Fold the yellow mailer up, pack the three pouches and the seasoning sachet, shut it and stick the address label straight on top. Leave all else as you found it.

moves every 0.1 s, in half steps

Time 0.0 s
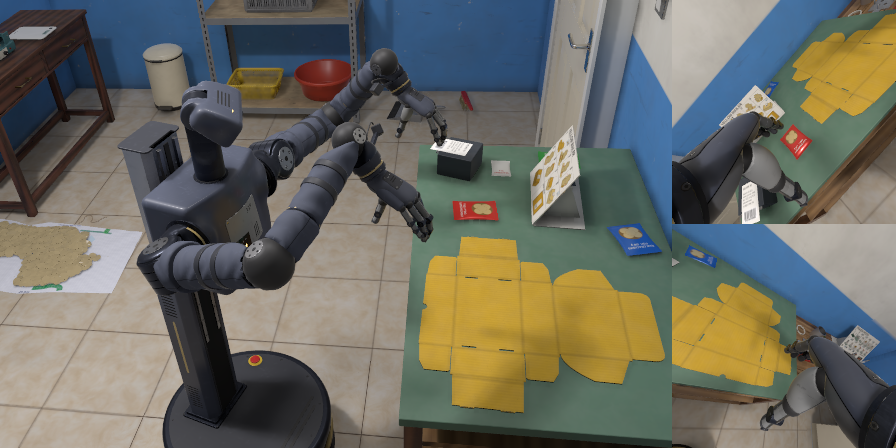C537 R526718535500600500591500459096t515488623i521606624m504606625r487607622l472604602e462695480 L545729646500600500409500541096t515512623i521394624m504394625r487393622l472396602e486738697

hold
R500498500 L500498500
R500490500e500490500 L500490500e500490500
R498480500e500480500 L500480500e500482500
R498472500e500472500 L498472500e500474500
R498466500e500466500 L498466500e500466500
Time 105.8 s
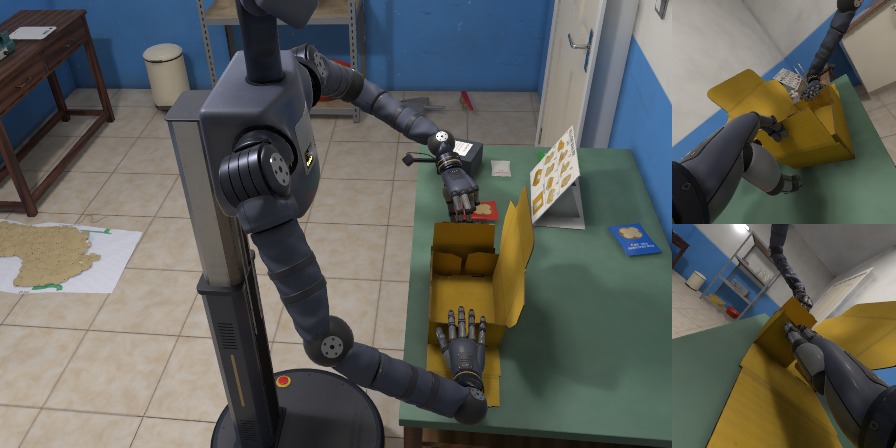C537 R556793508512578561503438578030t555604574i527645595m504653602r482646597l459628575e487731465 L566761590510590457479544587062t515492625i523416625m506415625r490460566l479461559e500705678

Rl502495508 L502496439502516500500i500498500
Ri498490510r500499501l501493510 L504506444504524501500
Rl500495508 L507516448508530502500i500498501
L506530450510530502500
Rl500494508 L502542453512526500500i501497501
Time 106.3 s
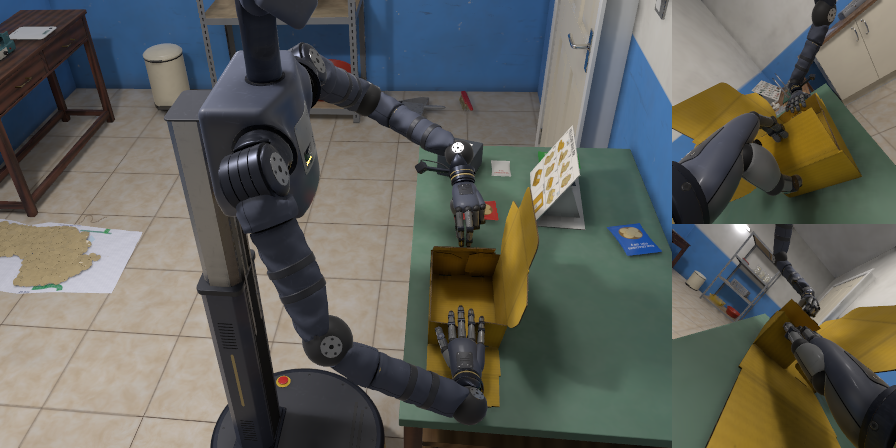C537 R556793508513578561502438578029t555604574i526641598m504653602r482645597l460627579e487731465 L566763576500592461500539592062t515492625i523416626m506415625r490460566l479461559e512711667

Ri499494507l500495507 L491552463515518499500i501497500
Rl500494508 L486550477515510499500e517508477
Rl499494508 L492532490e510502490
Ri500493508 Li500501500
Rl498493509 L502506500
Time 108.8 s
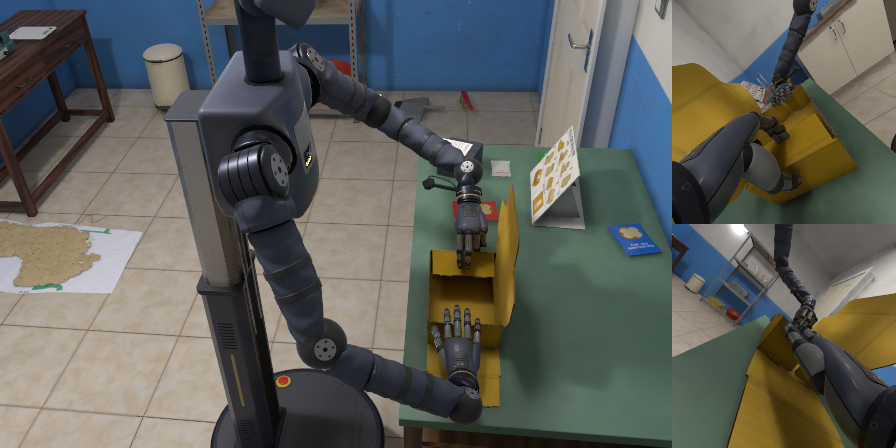C537 R553792508511578562504437578030t555604574i527645596m504653602r482645597l460622586e485732464 L567774571497594467508533594055t516489625i524420626m507418626r490460566l479461559e517715659

Ri503494507 L506514499515500499500i500505500m500506500
L504516499515500499500i500505500m499500500
L504518501515500499500i500502500
Ri503494506 L504518501515500499500t500492500i499503499m500504499
Rl495489509 L504514501515500499500r500500498l500500498
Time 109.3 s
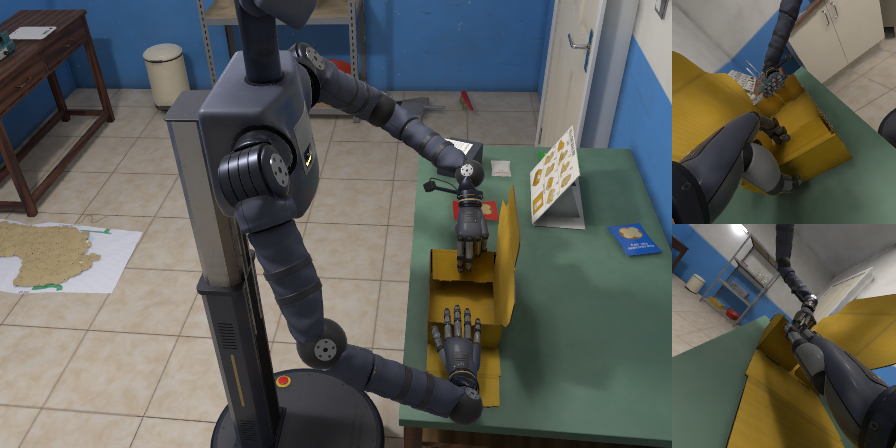C537 R553792508511578562504437578030t555604574i527644596m504653602r482645597l460622586e485732464 L567777571499598479509521597052t515489625i524424625m506421625r490460566l479461559e520713658

Ri502494506 L504512501515500499500t500492499i500504499m500505499
Ri502494506 L504512503516500499500t500494499i500505499m500505499r500499498l500500498
Ri502494507 L505510503518500500500i500506500m500506500
R500524500i502494507 L504510503518500500500m500506499
Ri502494506 L506508501518500500500t500497500i500506500
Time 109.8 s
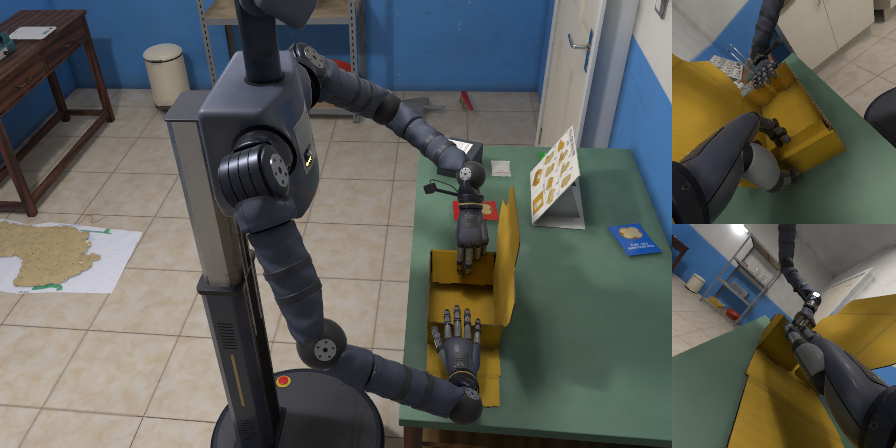C537 R553792508511578562504437578030t555604574i527644597m504653602r482645597l460622586e485732464 L567779572500600494509506599038t515480624i524428625m506426625r491459563l479461557e524711656

L505506503518500500500t500496500i499506499m500505499
Ri502494506 L505502503516500499500m500505500r499500499
R500522498 L503504505515500499500t500497500i499506500
R498520498 L503504505515500499500t500497500i500506500m500505500e513488495
R498518498i502496505 L493510503517504497500t500497499i500506499m500505499
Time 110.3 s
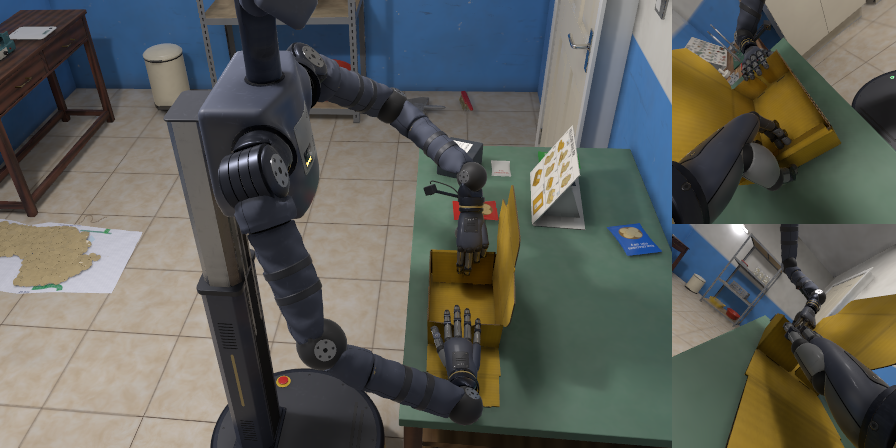C537 R553792508511578562504437578029t555604574i527642598m504653602r482645597l460622586e484732464 L567780574501600509509491599030t516476624i523432626m507431625r490459563l479461557e527708654

R500516498l496490509 L484516499521508498500t500496500i500507499m500506499
R500516500 L485518495529506498500t500497500
Rl496491508 L493514492535502497500
R500518498 L501510494533500497500t500495499i500504499m500503500
Ri501496504l496492507 L500512498529500498500t501492499
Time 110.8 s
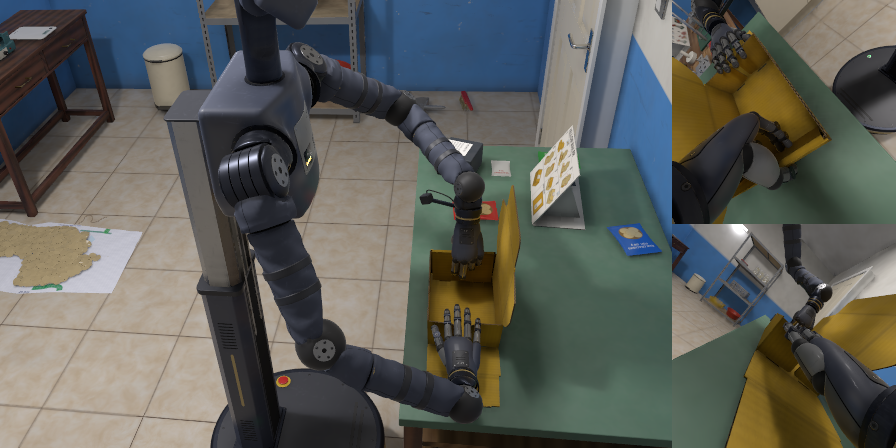C537 R553792508511578562504438578029t555604574i527642598m504653602r482645597l460621587e484732464 L564782573505594534511466593025t515476624i523437625m507435624r490459563l479461557e533707646

Ri501497504 L502512500519500498500t501489498l500500499
Ri501497503l496492507 L501512504510500500500t501486497r500500499
Ri501497503 Lt501483496m499505499
Rl497493507 Li499505499m499506499
L501510506504500501500
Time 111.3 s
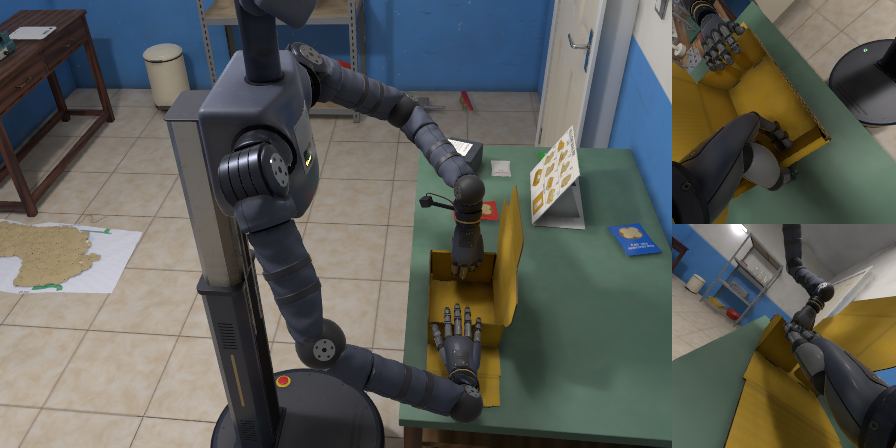C537 R553791508510578562505438578030t555604574i527644596m504653602r482645597l459621587e484732464 L564782573505592538511462592026t516476624i524436625m506434624r490459562l478461556e534707644

Ri501495506l498493506 L502508509498500502500t501483497i499507499m500508499r500499499l501499499
Ri501496504l499495505 L504506511489500502500
Ri502495504l498495504 L503504515483502505500t501484496i499509498m499510497r500499498
Ri503496503l498493506 L503502515476502505500
Ri503495504l498494506 L503500513473500504500t501485496i499511497m499511496l500500499
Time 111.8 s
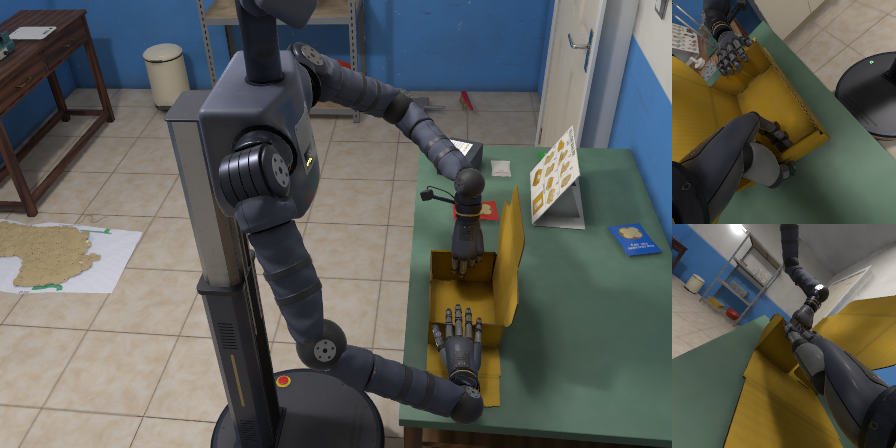C537 R554792508510578562505438578029t555604574i526643598m504653602r482645597l460622586e484732464 L565782574503597523513477596019t516470623i523436626m506435625r490458560l479459555e530708651

Ri503497502l498493506 L503498513471500504500t501484495i498514496m500512495r500500499
Ri503497502 L504496511469500504500t502484495i498515495m500512495l500500499
Ri504497501 L504496511466500505500t502483494i498515495m500512495r500500499
Ri504498500l497493507 L504496509464498505500t502481494i498515495m499512495
Ri504499499 L506494509462498506500t502479493l500500499
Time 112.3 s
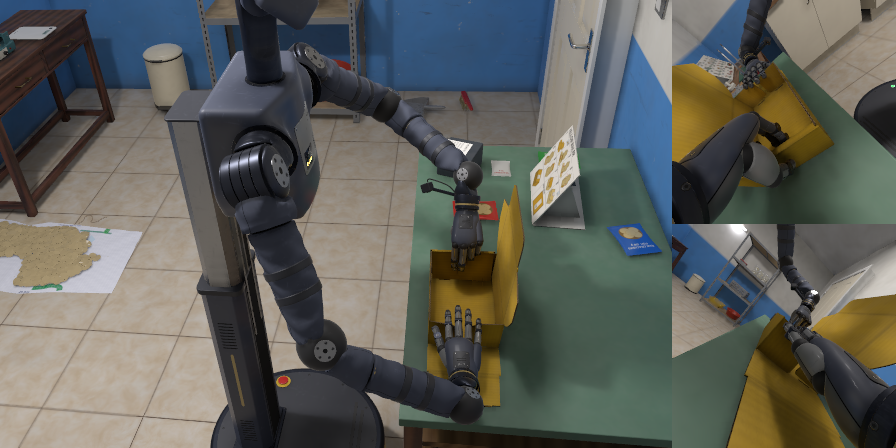C537 R553792508510578561505438578028t555604574i528641598m504653602r482645597l460623584e484732464 L564781575499600494513506599013t515469623i523440625m506440624r490458559l478459554e522710658

Ri502498499l498492508 L504494509462500504500t503477492i498514495m499511496r500500499e473514513
Ri500499499 L505496507475498503500t503475491i498515495m500512496
Ri499500499 L505498503t503474490i498516494m500513494
Ri499502498
Ri498501501 Lt503472488i496517493m498514492r500500499l501499499
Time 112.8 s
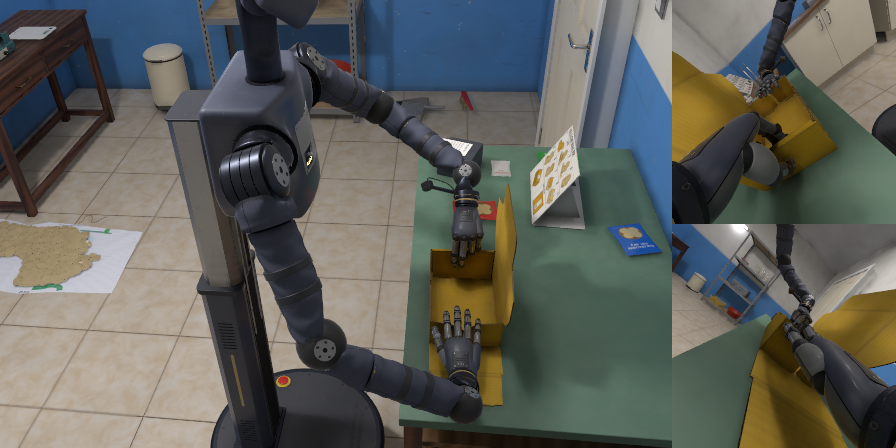C537 R553793508510579561505439579028t555604574i529641596m504653602r482645597l460623585e484732464 L565780576497597477512524596011t516468623i525442625m507442625r490458558l478459553e518712660

Ri498501501l498492508
Lt504470487r500500499l500499499
hold
Ri499499502 Lt503475490i499514494m501512494r500500499
L503500496500500500500t501490497i500505498m501504498
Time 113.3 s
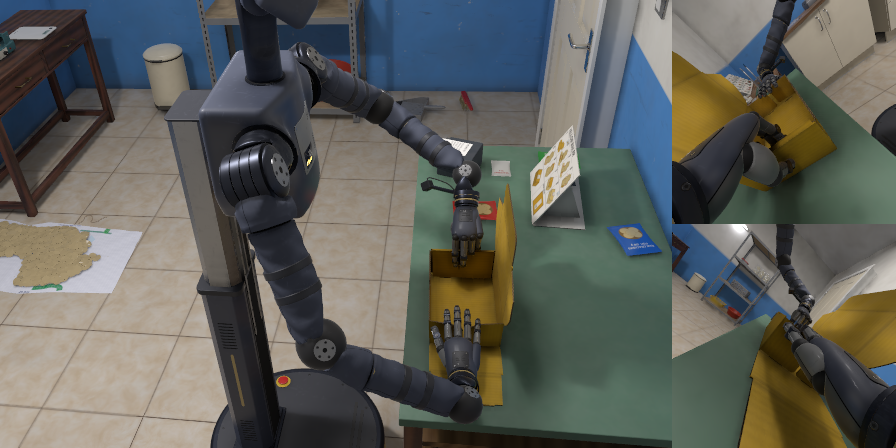C537 R553793508510579561505438579030t555604574i527644595m504653602r482645597l460622586e484732464 L565780576497597477512524596010t515468623i523442625m505442625r490457557l478458552e518712660

Ri499499503 L503502496504500501500t500501500i500499500m500499500r500500501
L502504492515500499500t500502500i499498500m499498500r500500501
Ri499497505 L500506488529500498500t500503500i499497500m499497500
Rl499494506 L500508488535500497500t500502500i499496500m499496500
Ri500495506 L500510488536500495500t500501500
